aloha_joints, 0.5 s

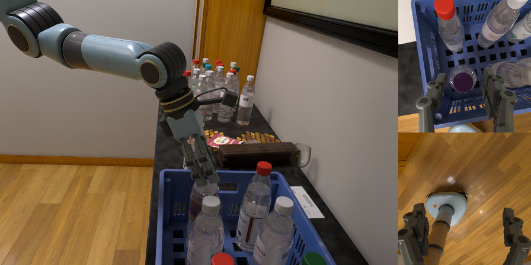R joints 29 0 84 0 -113 0, 516 -241 1099, 0 0 -100, 0 -100 0, 104. L joints 33 21 57 7 -68 -156, 620 490 1050, 38 25 -89, 55 -83 1, 56. Torso joints 717. Camera 899 75 1382, -54 71 -44, 77 64 9
[0.582, 0.365, 1.004, 0.120, -1.178, -2.714, 0.54, 0.501, 0.000, 1.469, -0.001, -1.970, 0.000, 1.00, 0.717]

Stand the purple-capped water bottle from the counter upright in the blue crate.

[0.553, 0.373, 1.087, 0.127, -1.235, -2.701, 0.62, 0.500, 0.000, 1.472, -0.001, -1.971, 0.000, 1.00, 0.717]
